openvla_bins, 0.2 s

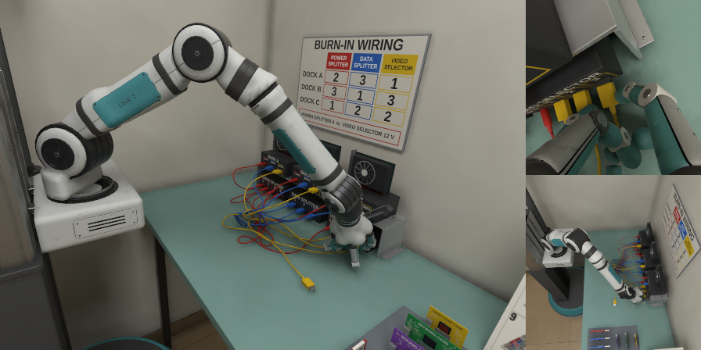R 259 197 842, 34 62 71, -63 70 -32, 39, tips 0 28 100, 16 -5 147, 16 22 108, -16 22 108, -25 -8 147. Base. Camera 1305, 6 -93 -36

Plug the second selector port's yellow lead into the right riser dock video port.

122 131 127 120 144 133 62 128 128 128 128 128 128 128 128 128 128 128 128 128 128 128 128 128 128
